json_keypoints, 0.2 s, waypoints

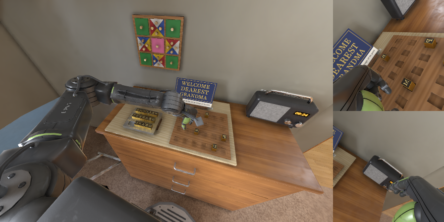R 436 -307 351, 0 0 -100, 100 0 0, 96, tips 15 -12 123, 21 106 124, 4 106 125, -13 107 122, -28 104 102. L 469 82 77, 0 0 -100, -93 38 0, 17, tips 15 -25 125, 15 -69 126, 7 -43 74, -10 -40 66, -21 -39 60. Base. Head 24 45. Camera 97 32 534, 65 28 -71, 40 -92 0
{"right": {"points": [436.8, -306.9, 471.0, 378.2, -306.7, 351.3, 494.2, -306.8, 350.7], "thumb": [14.9, -12.0, 123.1], "index": [21.1, 105.6, 124.2], "middle": [3.9, 106.3, 125.3], "ring": [-12.6, 106.7, 121.6], "little": [-28.2, 104.4, 102.2]}, "left": {"points": [469.2, 81.8, 197.1, 451.9, 88.8, 77.2, 485.9, 74.9, 77.1], "thumb": [15.1, -24.6, 124.8], "index": [15.4, -69.4, 125.6], "middle": [6.5, -43.2, 74.4], "ring": [-9.7, -39.9, 65.8], "little": [-21.0, -39.2, 59.6]}, "base": [0.0, 0.0, 0.000], "head": [0.410, 0.785]}

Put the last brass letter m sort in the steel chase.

{"right": {"points": [436.6, -307.5, 472.2, 378.3, -307.5, 352.4, 494.3, -307.5, 352.1]}, "left": {"points": [476.6, 56.1, 197.1, 458.6, 57.3, 77.0, 494.8, 53.4, 77.1], "thumb": [14.8, -24.1, 125.0], "index": [15.4, -69.2, 125.5], "middle": [6.5, -43.3, 74.6], "ring": [-9.7, -39.8, 65.7], "little": [-21.6, -39.3, 59.1]}, "base": [0.1, -0.2, 0.000]}
